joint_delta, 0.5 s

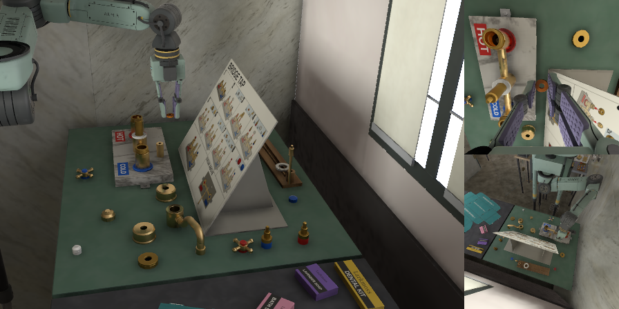R joints -92 108 85 116 -107 -86 65, 596 226 887, 1 1 -100, 100 1 1, 20. Torso joints 614. Base. Camera 427 -1116 1456, 22 86 -46, 97 -24 2

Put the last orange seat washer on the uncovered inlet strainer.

R470493426696469500325495 B500500500
